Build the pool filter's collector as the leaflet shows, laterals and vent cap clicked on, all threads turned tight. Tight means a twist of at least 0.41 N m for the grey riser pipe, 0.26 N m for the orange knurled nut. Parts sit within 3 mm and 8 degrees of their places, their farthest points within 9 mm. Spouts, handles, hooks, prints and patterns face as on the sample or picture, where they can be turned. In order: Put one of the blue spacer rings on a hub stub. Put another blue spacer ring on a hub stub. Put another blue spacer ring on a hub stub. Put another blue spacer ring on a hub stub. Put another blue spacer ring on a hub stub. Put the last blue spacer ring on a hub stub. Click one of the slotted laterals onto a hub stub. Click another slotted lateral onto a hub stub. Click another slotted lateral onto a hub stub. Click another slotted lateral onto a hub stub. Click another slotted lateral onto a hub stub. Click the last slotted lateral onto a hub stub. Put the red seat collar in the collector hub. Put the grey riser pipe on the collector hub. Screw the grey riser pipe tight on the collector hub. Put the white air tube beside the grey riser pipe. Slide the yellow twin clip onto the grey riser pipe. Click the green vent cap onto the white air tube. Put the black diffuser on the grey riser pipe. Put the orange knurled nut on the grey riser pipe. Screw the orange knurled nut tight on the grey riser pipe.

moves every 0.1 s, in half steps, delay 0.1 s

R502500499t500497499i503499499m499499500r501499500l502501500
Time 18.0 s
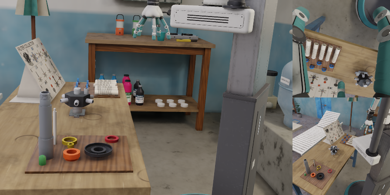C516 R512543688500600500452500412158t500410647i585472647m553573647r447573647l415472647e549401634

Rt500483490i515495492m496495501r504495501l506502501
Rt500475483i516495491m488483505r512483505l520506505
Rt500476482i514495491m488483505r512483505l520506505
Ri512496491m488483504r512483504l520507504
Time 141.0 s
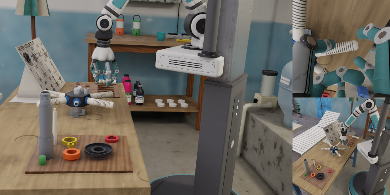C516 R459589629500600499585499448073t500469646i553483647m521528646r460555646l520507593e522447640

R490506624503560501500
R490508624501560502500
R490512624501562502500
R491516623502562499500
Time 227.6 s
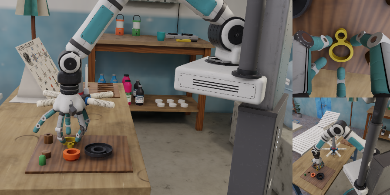C516 R444615519500600500419500559112t500461646i537488647m567592631r477531647l463488647e508473536

hold
hold
Rt500509500i490503500r507491500l509503500
Rr507492500l510503500
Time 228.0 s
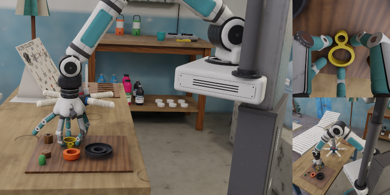C516 R444617519500600500419500559115t500461646i537488647m569595629r477531647l463488647e507475536

Rt500507500r506493501
Rr506492500l505501500
Rt500502500i494502499r507492499
Rt500503500i491503498r508490497
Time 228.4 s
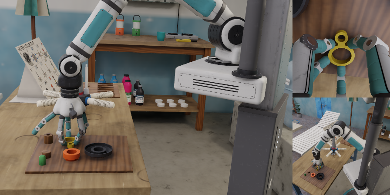C516 R444616519499600500420500559104t500468647i530490648m569595629r482525648l471491647e507475536

Rt500504499i488504496r509490494
Rt500506499i486505494r508491494
Rt500506498i484505493r506493495
hold
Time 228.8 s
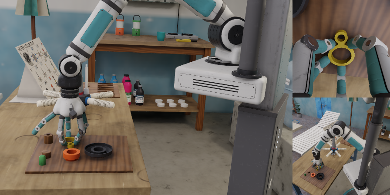C516 R444617519499600500420500559103t500469647i529490648m569595629r483524648l471491648e507475536

hold
R503500501500520500500t500500499i497500498r502497498
R501500502500540500500t500499499i495500498r503495497
R503500501500542500500i494500497r504493496
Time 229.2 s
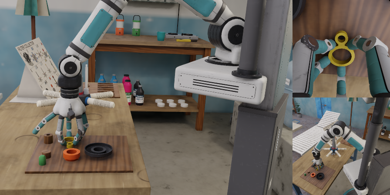C516 R444617519500600500426500567104t500469647i530491647m569595629r482525647l471491647e507475536

R503500501498536501500i491500496r505491495
R503500501498522501500t500502500i489502496r506490496
Rt500503500i487504496r506489496
hold
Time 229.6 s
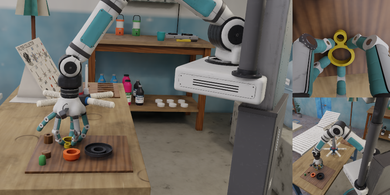C516 R444617519500600500442500581104t500468647i529489647m569595629r483524646l471491647e507475537

R502500499500500500500
hold
hold
Ri497502499m499499501r502499500
